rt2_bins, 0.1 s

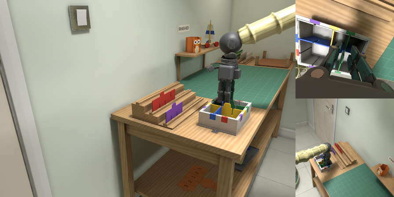R 733 -96 89, 0 0 -100, 60 -80 0, 28. Camera -50 469 441, 90 -25 -35, -28 -96 -3

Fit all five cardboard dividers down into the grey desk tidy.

0 130 132 145 128 128 120 187
